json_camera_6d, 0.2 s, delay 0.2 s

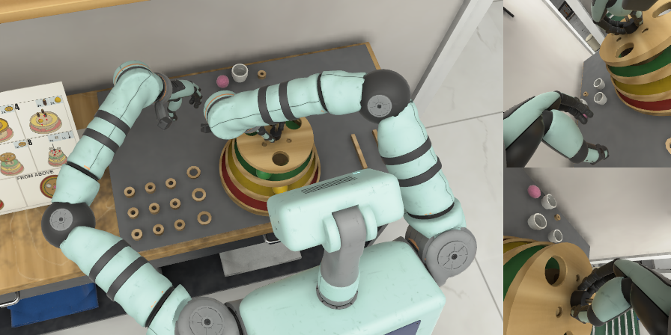R 50 -79 1193, 38 57 73, 41 -81 42, 20, tips 12 22 105, 20 54 106, 4 55 105. L -151 -130 1224, -5 45 89, -71 61 -35, 44, tips 12 -11 105, 20 -68 106, 5 -67 105. Base. Camera 1226, 5 -45 -89
{"right": {"position": [0.050, -0.079, 1.193], "rotation": [-0.828, -0.138, 0.544, 0.411, -0.810, 0.419], "gripper": 0.020, "thumb": [0.012, 0.022, 0.105], "index": [0.020, 0.054, 0.106], "middle": [0.004, 0.055, 0.105]}, "left": {"position": [-0.151, -0.130, 1.224], "rotation": [0.701, 0.653, -0.287, -0.712, 0.610, -0.348], "gripper": 0.044, "thumb": [0.012, -0.011, 0.105], "index": [0.020, -0.068, 0.106], "middle": [0.005, -0.067, 0.105]}, "base": [0.000, 0.000, 0.000]}

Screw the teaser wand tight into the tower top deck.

{"right": {"position": [0.049, -0.077, 1.193], "rotation": [-0.893, 0.061, 0.445, 0.163, -0.879, 0.448], "gripper": 0.026, "thumb": [0.012, 0.018, 0.105], "index": [0.020, 0.057, 0.106], "middle": [0.004, 0.057, 0.105]}, "left": {"position": [-0.151, -0.130, 1.224], "rotation": [0.701, 0.654, -0.287, -0.712, 0.610, -0.349], "gripper": 0.044, "thumb": [0.012, -0.011, 0.105], "index": [0.020, -0.068, 0.106], "middle": [0.005, -0.067, 0.105]}, "base": [0.000, 0.000, 0.000]}
